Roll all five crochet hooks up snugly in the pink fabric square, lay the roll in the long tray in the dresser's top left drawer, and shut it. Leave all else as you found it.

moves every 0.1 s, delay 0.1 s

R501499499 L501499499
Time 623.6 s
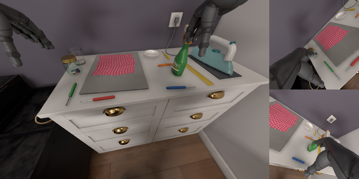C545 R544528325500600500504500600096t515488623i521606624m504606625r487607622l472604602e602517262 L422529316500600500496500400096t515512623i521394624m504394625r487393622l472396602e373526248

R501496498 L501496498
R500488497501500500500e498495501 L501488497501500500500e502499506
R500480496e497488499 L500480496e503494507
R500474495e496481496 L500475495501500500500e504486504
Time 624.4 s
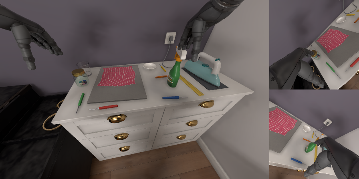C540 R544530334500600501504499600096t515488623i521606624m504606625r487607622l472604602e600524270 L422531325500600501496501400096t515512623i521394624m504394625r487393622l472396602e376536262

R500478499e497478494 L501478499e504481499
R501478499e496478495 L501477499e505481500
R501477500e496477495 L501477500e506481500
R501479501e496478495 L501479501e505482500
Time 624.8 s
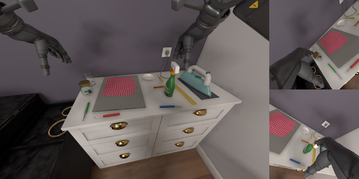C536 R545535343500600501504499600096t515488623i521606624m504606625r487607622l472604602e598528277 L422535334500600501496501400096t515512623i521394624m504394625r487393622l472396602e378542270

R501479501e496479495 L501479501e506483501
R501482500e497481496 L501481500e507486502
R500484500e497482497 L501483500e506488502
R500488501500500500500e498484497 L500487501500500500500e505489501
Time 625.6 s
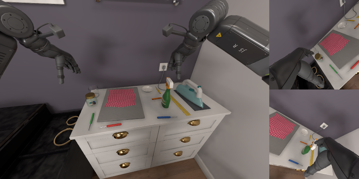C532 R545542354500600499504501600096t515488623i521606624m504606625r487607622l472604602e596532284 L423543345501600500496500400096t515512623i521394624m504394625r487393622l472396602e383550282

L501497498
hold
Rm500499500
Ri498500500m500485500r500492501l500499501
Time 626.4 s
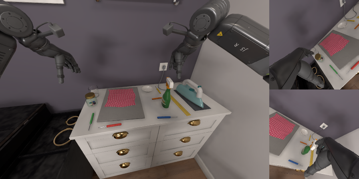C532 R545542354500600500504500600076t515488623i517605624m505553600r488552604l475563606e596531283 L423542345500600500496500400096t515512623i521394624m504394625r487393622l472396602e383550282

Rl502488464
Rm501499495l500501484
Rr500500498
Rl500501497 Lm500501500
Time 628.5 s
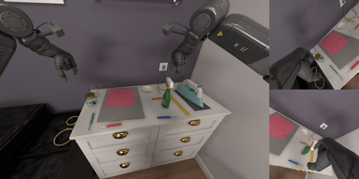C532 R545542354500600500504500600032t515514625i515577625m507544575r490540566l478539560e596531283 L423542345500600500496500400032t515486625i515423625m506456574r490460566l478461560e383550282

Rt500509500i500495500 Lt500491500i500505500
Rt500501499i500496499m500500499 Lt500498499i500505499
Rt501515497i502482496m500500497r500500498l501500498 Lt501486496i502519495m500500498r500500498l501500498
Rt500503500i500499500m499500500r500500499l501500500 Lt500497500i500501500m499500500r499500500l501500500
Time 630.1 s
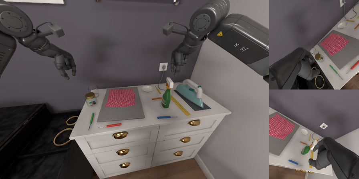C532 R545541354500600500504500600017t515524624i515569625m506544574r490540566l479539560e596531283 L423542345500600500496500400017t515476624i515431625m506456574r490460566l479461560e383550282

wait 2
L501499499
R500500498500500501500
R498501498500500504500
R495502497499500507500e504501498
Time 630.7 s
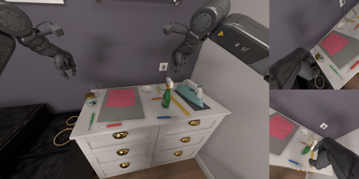C532 R545542353499600500504500600017t515524624i515569625m506544574r490540566l479539560e597531283 L423542344501600500496500400017t515476624i515431625m506456574r490460566l479461560e383550282

R492504496499501510500e506502497
R489505494498502514500e508504496
R486507493496502519500e510508496
R483505491495502523500e512510495
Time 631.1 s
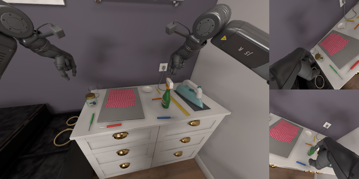C532 R540544352481598497506504600017t515524624i515569625m506544574r490540566l479539560e599533282 L423543345500600500496500400017t515476624i515431625m506456574r490460566l479461560e383550282

R482503488493504526500e513510494
R480501485490505529500e515510491
R479498482488507533500e517511489
R480494481484508536500e518514488
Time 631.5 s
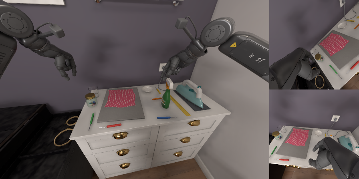C532 R530545347444582488507519598017t515524624i515569625m506544574r490540566l479539560e605537279 L423542345500600500496500400017t515476624i515431625m506456574r490460566l479461560e383550282

R483487480480510539500e519513485
R486482480476511541500e520515482
R491478480472512543500e521516482
R498474483467513545500e520516480
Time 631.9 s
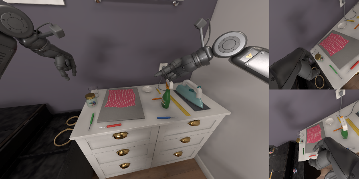C532 R522539339410541482504546588017t515524624i515569625m506544574r490540566l479539560e613543273 L423543345500600500496500400017t515476624i515431625m506456574r490460566l479461560e383550282

R507471488463514547500e520518478
R516472493459514547500e519515476
R525476499456513547500e518514474
R533480505453513548500e517516473
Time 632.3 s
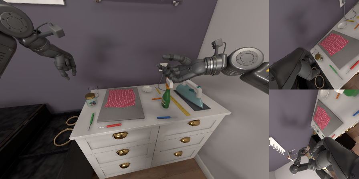C532 R525523335408461506468581549017t515524624i515569625m506544574r490540566l479539560e622549263 L423542345500600500496500400017t515476624i515431625m506456574r490460566l479461560e383550282

R540489509450513549500e516514471
R545500511449513549500
R549513513449512550500
R551525512449512550500
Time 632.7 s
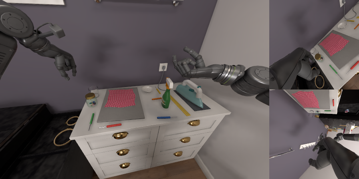C532 R545520342458436564418557504017t515524624i515569625m506544574r490540566l479539560e629555251 L423542345500600500496500400017t515476624i515431625m506456574r490460566l479461560e383550282

R550537508449513550500
R547546501450514549500
R542554494452515548500
R537560487454517547500
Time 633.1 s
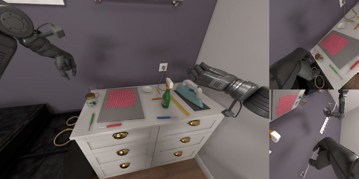C532 R568540346507489599401487505017t515524624i515569625m506544574r490540566l479539560e633559237 L423542345500600500496500400017t515476624i515431625m506456574r490460566l479461560e383550282

R530564479455518545500
R524563472458519542500
R517560466461519538500
R511556460463520535500
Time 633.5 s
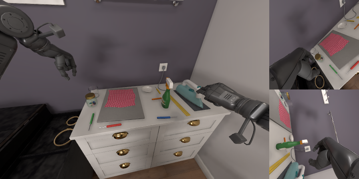C532 R581570336516559579433448553017t515524624i515569625m506544574r490540566l479539560e634560223 L423542345500600500496500400017t515476624i515431625m506456574r490460566l479461560e383550283

R506551457465520531500
R503545457467520527500
R500538457470519524500
R497531459474517520500
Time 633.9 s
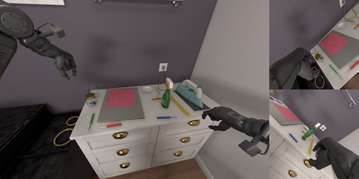C532 R583593316498593537476464590017t515524624i515569625m506544574r490540566l479539560e634560213 L423542345500600500496500400017t515476624i515431625m506456574r490460566l479461560e383550283

R496526463477515516500
R496520468481512513500e497502490
R496514473484510510500
R497510479488508507500
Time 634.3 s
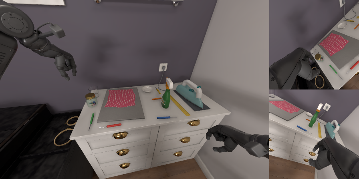C532 R580604300480598508502492600017t515524624i515569625m506544574r490540566l479539560e633559206 L423542345500600500496500400017t515476624i515431625m506456574r490460566l479461560e383550283

R497507485491505504500
R498503492495503503500
hold
hold
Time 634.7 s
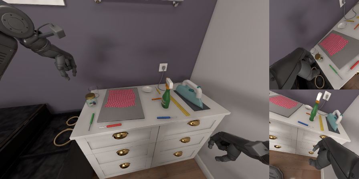C532 R579607294473596499510504599017t515524624i515569625m506544574r490540566l479539560e632559203 L423542345500600500496500400017t515476624i515431625m506456574r490460566l479461560e383550283

hold
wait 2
R499499501
hold
hold
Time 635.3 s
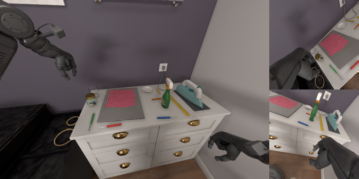C532 R579607294474596499510503599017t515524624i515569625m506544574r490540566l479539560e632559204 L423542345500600500496500400017t515476624i515431625m506456574r490460566l479461560e383550283

L500500499500501500500
L502505496500505500500e495501495
L505512493500510501500e490503490
L508517490500515501500e488507488
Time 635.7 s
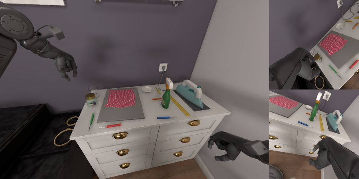C532 R579607294474596499510503599017t515524624i515569625m506544574r490540566l479539560e632559204 L424544344500600500491500400017t515476624i515431625m506456574r490460566l479461560e382550282

L509520488500518500500
L511523485499519500500
L513527484499520500500
L514530482499520500500
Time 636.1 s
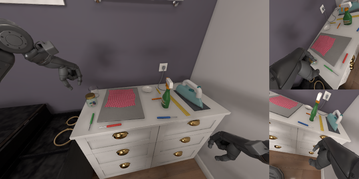C532 R579607294474596499510503599017t515524624i515569625m506544574r490540566l479539560e633559204 L428553339499600500465499406017t515476624i515431625m506456574r490460566l479461560e377555277

L515532481499519500500
L516534480499519500500
L516534480500519500500
L517536479500520500500
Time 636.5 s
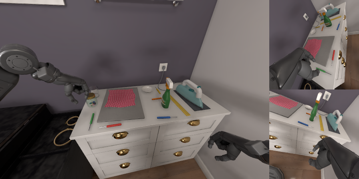C532 R579607294474596499510503599017t515524624i515569625m506544574r490540566l479539560e632559204 L435568330498600499440498420017t515476624i515431625m506456574r490460566l479461560e373562272

L518536479499520500500
L517536480499519500500
L516535480499519500500
L516533480499519500500
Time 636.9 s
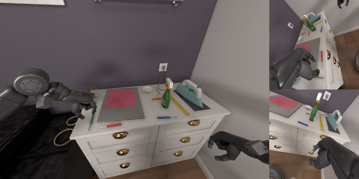C532 R579607294474596499510503599017t515524624i515569625m506544574r490540566l479539560e632559204 L443584321497600499419497441017t515476624i515431625m506456574r490460566l479461560e370569266

L515532481499519500500
L514530483499519500500
L513527485500519500500
L512524486500520500500
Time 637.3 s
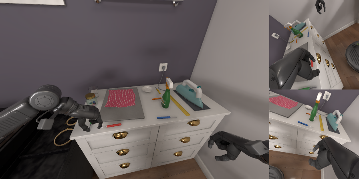C532 R579607294474596499510503599017t515524624i515569625m506544574r490540566l479539560e632559204 L448596314497600499407497463017t515476624i515431625m506456574r490460566l479461560e370574264

L510520488499519500500
L507515491499514500500
L505512493500510500500
L503506497500505500500
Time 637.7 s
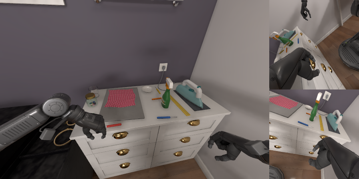C532 R579607294474596499510503599017t515524624i515569625m506544574r490540566l479539560e632559204 L453605309496600500401496489017t515476624i515431625m506456574r490460566l479461560e371579266

L501502499
L499500500500500500500
L499499500
B501500500
B507502503
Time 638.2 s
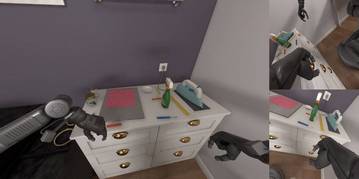C532 R579607294474596499510503599017t515524624i515569625m506544574r490540566l479539560e632559204 L454607308496600500400496494017t515476624i515431625m506456574r490460566l479461560e372580266

B519507507
B532512512
B543516516
B551519520
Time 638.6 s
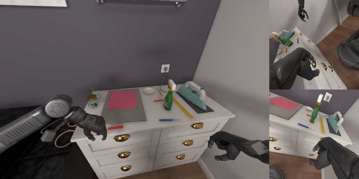C531 R579607296473596500510503599017t515524624i515569625m506544574r490540566l479539560e632560207 L453606309496600501400496494017t515476624i515431625m506456574r490460566l479461560e371580269

L499500501 B556521522
B556521521
B553519520
B546517518
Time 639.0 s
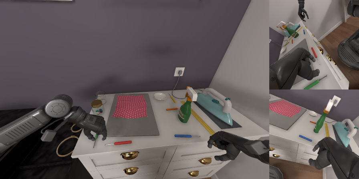C532 R579607294474596499510504599017t515524624i515569625m506544574r490540566l479539560e632559203 L454607308496600500400496494017t515476624i515431625m506456574r490460566l479461560e372580266

B538514515
B526510510
B514505506
hold
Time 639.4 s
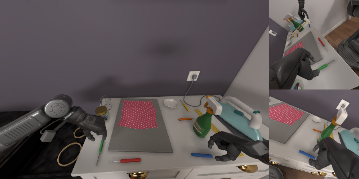C532 R579607294474596499510504599017t515524624i515569625m506544574r490540566l479539560e633559202 L454607307497600500400496494017t515476624i515431625m506456574r490460566l479461560e372580264

hold
hold
hold
hold
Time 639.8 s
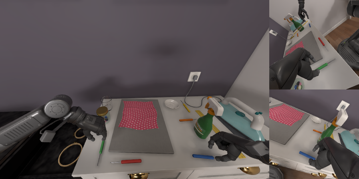C532 R579606294474596500510503599017t515524624i515569625m506544574r490540566l479539560e632559204 L454606308496600500400496494017t515476624i515431625m506456574r490460566l479461560e372580267

hold
hold
hold
R501503501500500495500t500502500i500499500 L500508500t500499500
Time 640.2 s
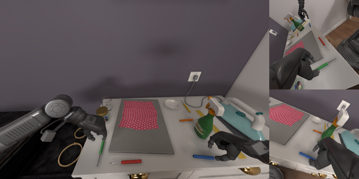C532 R579607294474596499510503599017t515524624i515569625m506544574r490540566l479539560e633559204 L454607308496600500400496494017t515476624i515431625m506456574r490460566l479461560e372580266

R502509502499499490500t500501500 L500518501500501500500t501495499i501504499m500500499l500500499
R502515504498499487500 L500520502t500499500i500501500m500501500
R503517504498499486500 L500516502t500497500i500503500
R503514503499499488500 L500509501t500493499i500506499m500500498r500500498l500500498
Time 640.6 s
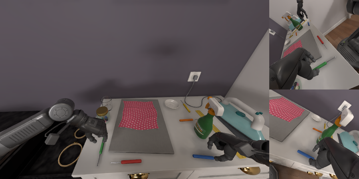C532 R580610295485599498509504600015t515526624i515568625m506544574r490540566l479539560e633559209 L454613309496600500400496495013t515473624i515433625m506456574r490460566l478461559e372582265

R502509502500499490500 Lt500501500i500499500m500499500r500500501l500500501
L500500500r500500501
Lt500505501r500500501
Lm500500501
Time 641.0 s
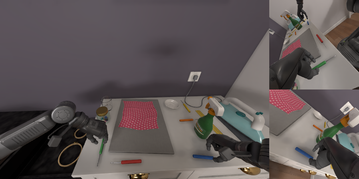C532 R582615296499600497508503600015t515526624i515568625m506544574r490540566l479539560e634560215 L454615309496600500400496495013t515472624i515433625m506456574r490460566l478461560e372583265

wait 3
L499499501
hold
L499500501
hold
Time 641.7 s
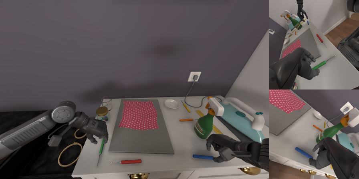C532 R582615296499600497508503600015t515526624i515568625m506544574r490540566l479539560e634560215 L454615309496600500400496495016t515475625i515432625m506456574r490460566l478461560e372583265

hold
hold
R499501500
R499503500
R499505499499500499500
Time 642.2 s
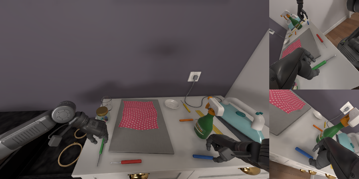C532 R582615296499600497508503600015t515526624i515568625m506544574r490540566l479539560e634560215 L454615309496600500400496495016t515475625i515432625m506456574r490460566l478461560e372583265

R500505499
R500505499
R500505500
R499504500
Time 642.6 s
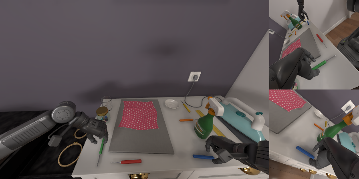C532 R582618296500600496508504600015t515526624i515568625m506544574r490540566l479539560e634560216 L454615309496600500400496495016t515475625i515432625m506456574r490460566l478461560e372583265

R499504500
R500504500
R500504500
R500504500
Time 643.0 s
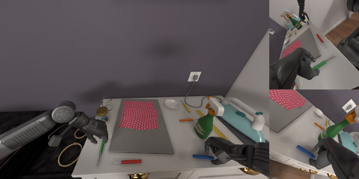C532 R582620296500600496508504600015t515526624i515568625m506544574r490540566l479539560e634560216 L454615309496600500400496495016t515475625i515432625m506456574r490460566l478461560e372583265

R499504500
R500504500
R500504500
R500504499
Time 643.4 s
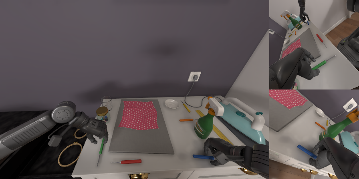C532 R582622296500600496508504600015t515526624i515568625m506544574r490540566l479539560e634561216 L454615309496600500400496495016t515475625i515432625m506456574r490460566l478461560e372583265

R500499500
hold
R500499500
hold
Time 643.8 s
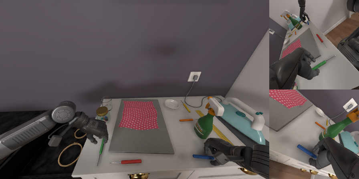C532 R582622296500600496509504600015t515526624i515568625m506544574r490540566l479539560e634561216 L454615309496600500400496495016t515475625i515432625m506456574r490460566l478461560e372583265

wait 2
Rt500501500 L501508499
Rt500504500i500496500 L502515498500501500500
L501517498
Rt500504500i500495500 L500513499
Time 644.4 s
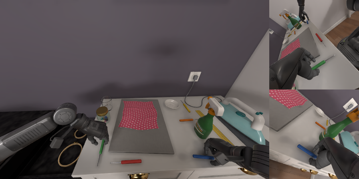C532 R582622296500600496508504600015t515526624i515568625m506544574r490540566l479539560e634561216 L454618309496600500400496495016t515475625i515432625m506456574r490460566l478461560e372584264

Rt500504500i500495500 L499508500
Rt500504500i500495500
Rt500504500i500495500
R499498500t500504500i501495500
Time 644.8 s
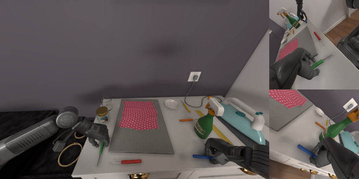C532 R582622296500600496508504600005t515532624i516561626m506544574r490540566l479539560e634561216 L454622309496600500400496496016t515475625i515432625m506456574r490460566l478461560e372585264

R499489500t500504500i501495500
R497478503t500502499i500497499 Li499500501
R488473511499500500500t501506498i501493497m500500499r500500498l500500499
R477474520497500500500t501511496i502489495m500500497r500500497l500500497
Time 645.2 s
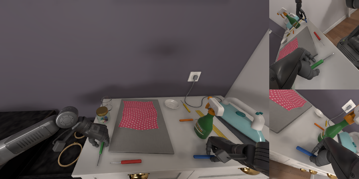C532 R582618296500600496509504600002t515534625i516558626m506544574r490540566l479539560e634560216 L454622309496600500400496496016t515475625i515432625m506456574r490460566l478461560e372585264

R468479530495499500500t501513496i502488496r500500497l501500497
R463486535494499500500m500500497r500500497
R462490536495499500500m500500497r500500497l501501498 Li500499500
R461492536496499500500m500500497r500500497l500500498e478500564
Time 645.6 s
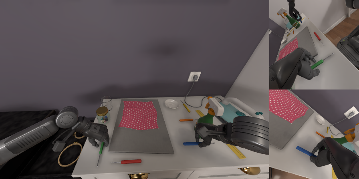C532 R569609307500599490508510599000t515535624i516557625m506544571r490540563l479539557e632563241 L454622308496600500400496496015t515475625i515432626m506456574r490460566l478461560e372585264

R461494535497499500500m500500497r500500497l500500498
R461496535497499500500t502512496m500500497r500500497l500500498
R461497535497499500500
R462497535497499501500m500500497r500501498l500501498
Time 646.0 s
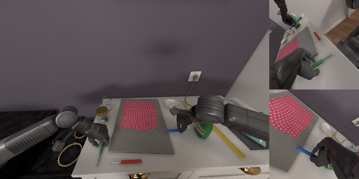C532 R553606322500599484506516598000t515535624i516557625m507544567r490540559l479540554e620563267 L454622308496600500400496496016t515475625i515432626m506456574r490460566l478461560e372585263

R462498535497500501500
R461500535497500500500 Li500499500
R461501535498499500500m500501498r499501499l500501499e458497533
R462501535498499500500e457496529
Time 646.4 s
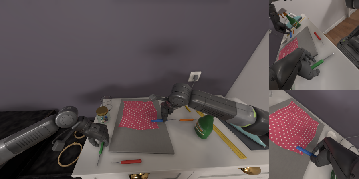C532 R536606337500598478505522597000t515535624i516557625m507544564r491541557l479541552e604563285 L454622308496600500400496496016t515475625i515432626m506456574r490460566l478461560e372585263

R462502535497499501500e455498526
R462504534497499501500r500502499
R463506534497499500500 Li499499500
R464508534496499500500
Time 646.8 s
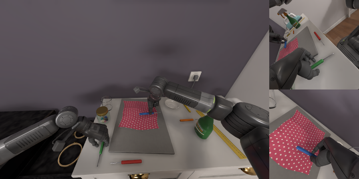C532 R521607351500596473504527596001t515535624i516557625m507545563r490541557l478542551e584562297 L454622308497600500400497496016t515475625i515432625m506456574r490460566l478461560e372585263

R467512532496499501500
R473516527497499501500
R485518516
R495516506
